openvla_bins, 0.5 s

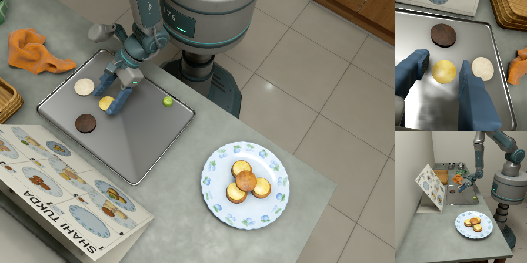R -284 -110 996, -66 57 49, -55 -81 20, 58. Camera 1745, 8 -40 -91

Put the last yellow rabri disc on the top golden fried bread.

129 132 134 128 128 128 164
